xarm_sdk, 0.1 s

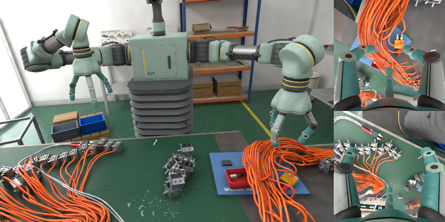R 400 -211 233, 0 0 -100, 0 100 0, 142, tips 0 -82 147, 71 41 147, -71 41 147. L 539 426 149, 1 0 -100, 28 96 0, 72, tips 0 43 147, 39 -22 146, -39 -23 146. Base. Camera 1094 165 510, -89 -13 -44, -11 99 -7
right.set_servo_cartesian([399.6, -211.5, 233.4, -179.9, 0.0, 180.0])
right.set_gripper_position(850)
right.move_thumb(0.0, -81.8, 146.7)
right.move_index(70.7, 40.8, 146.7)
right.move_middle(-70.7, 40.8, 146.7)
left.set_servo_cartesian([539.1, 426.4, 148.9, 179.9, 0.3, 163.6])
left.set_gripper_position(434)
left.move_thumb(0.0, 43.4, 146.8)
left.move_index(38.7, -22.1, 146.4)
left.move_middle(-38.7, -22.6, 146.2)
base.move(0.0, 0.0, 0.0)

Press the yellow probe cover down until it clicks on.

right.set_servo_cartesian([399.9, -211.5, 233.2, -179.9, 0.1, 180.0])
left.set_servo_cartesian([525.3, 420.9, 165.8, 180.1, -0.1, 163.6])
left.set_gripper_position(440)
left.move_thumb(0.0, 45.4, 146.3)
left.move_index(38.5, -22.1, 146.4)
left.move_middle(-38.4, -22.2, 146.4)
base.move(0.1, 0.1, 0.0)
